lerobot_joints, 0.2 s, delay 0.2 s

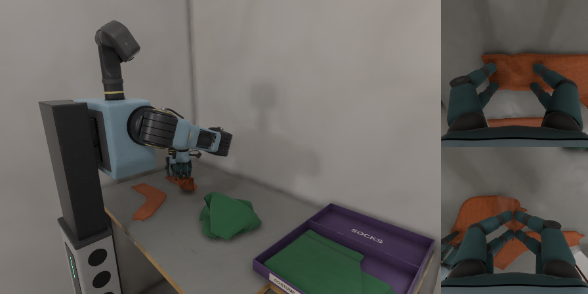R joints 69 -1 -89 84 -111 89 49, 378 101 102, 0 0 -100, -80 -60 0, 0, tips 19 -9 128, 19 7 128, -19 8 128, -19 -8 129. L joints 21 42 -26 92 46 -94 111, 462 320 22, 0 0 -100, 0 -100 0, 57, tips 19 37 131, 19 -36 131, -19 -36 131, -19 36 131. Torso joints 744. Base. Camera -284 -859 574, 66 70 -27, 72 -69 -3
{"right_j1.pos": 69.3, "right_j2.pos": -1.3, "right_j3.pos": -89.0, "right_j4.pos": 84.4, "right_j5.pos": -110.9, "right_j6.pos": 89.5, "right_j7.pos": 49.0, "right_grip.pos": 0, "right_thumb_x.pos": 18.9, "right_thumb_y.pos": -9.4, "right_thumb_z.pos": 128.1, "right_index_x.pos": 18.6, "right_index_y.pos": 6.6, "right_index_z.pos": 127.7, "right_middle_x.pos": -18.6, "right_middle_y.pos": 7.7, "right_middle_z.pos": 128.4, "right_ring_x.pos": -18.6, "right_ring_y.pos": -8.1, "right_ring_z.pos": 128.5, "left_j1.pos": 20.7, "left_j2.pos": 41.7, "left_j3.pos": -26.4, "left_j4.pos": 92.4, "left_j5.pos": 45.7, "left_j6.pos": -94.1, "left_j7.pos": 111.0, "left_grip.pos": 51, "left_thumb_x.pos": 18.6, "left_thumb_y.pos": 36.7, "left_thumb_z.pos": 131.0, "left_index_x.pos": 18.6, "left_index_y.pos": -36.3, "left_index_z.pos": 131.2, "left_middle_x.pos": -18.6, "left_middle_y.pos": -36.4, "left_middle_z.pos": 130.8, "left_ring_x.pos": -18.6, "left_ring_y.pos": 36.5, "left_ring_z.pos": 131.0, "t1.pos": 744.2, "forward.pos": 0.0, "left.pos": 0.0, "turn_left.pos": 0.0}

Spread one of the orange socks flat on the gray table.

{"right_j1.pos": 69.3, "right_j2.pos": -1.4, "right_j3.pos": -89.0, "right_j4.pos": 84.4, "right_j5.pos": -110.8, "right_j6.pos": 89.5, "right_j7.pos": 48.9, "right_grip.pos": 0, "right_thumb_x.pos": 18.6, "right_thumb_y.pos": 11.1, "right_thumb_z.pos": 116.4, "right_index_x.pos": 18.6, "right_index_y.pos": -24.3, "right_index_z.pos": 105.2, "right_middle_x.pos": -18.6, "right_middle_y.pos": -24.3, "right_middle_z.pos": 105.2, "right_ring_x.pos": -18.6, "right_ring_y.pos": 24.2, "right_ring_z.pos": 104.8, "left_j1.pos": 20.7, "left_j2.pos": 41.0, "left_j3.pos": -26.9, "left_j4.pos": 90.8, "left_j5.pos": 45.0, "left_j6.pos": -92.8, "left_j7.pos": 110.4, "left_grip.pos": 51, "left_thumb_x.pos": 18.6, "left_thumb_y.pos": 37.0, "left_thumb_z.pos": 131.0, "left_index_x.pos": 18.6, "left_index_y.pos": -36.7, "left_index_z.pos": 131.2, "left_middle_x.pos": -18.6, "left_middle_y.pos": -36.8, "left_middle_z.pos": 130.8, "left_ring_x.pos": -18.6, "left_ring_y.pos": 36.9, "left_ring_z.pos": 131.0, "t1.pos": 744.2, "forward.pos": -0.2, "left.pos": 0.0, "turn_left.pos": 0.0}
